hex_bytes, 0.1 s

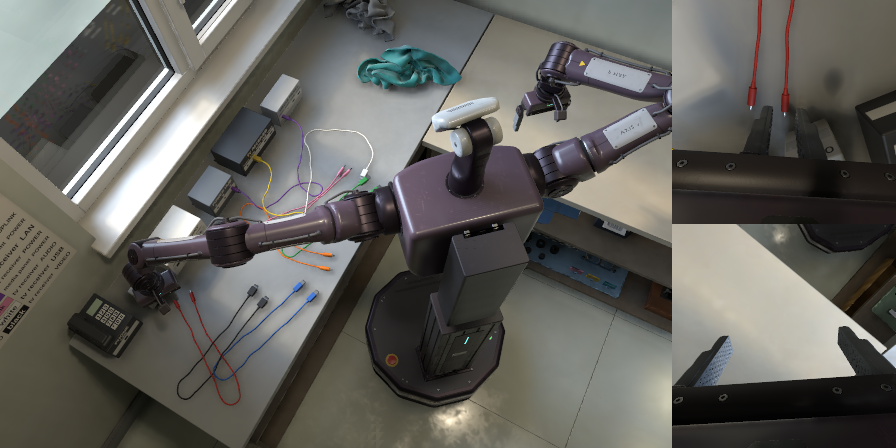R 457 1328 922, 0 100 0, -98 0 -21, 110. L -598 1467 473, 0 100 0, -87 0 -50, 23. Base. Camera 1561, -8 90 42, 100 8 0

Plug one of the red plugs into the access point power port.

8008008008008008000007F38028017FB7FF7F7CAA800800800
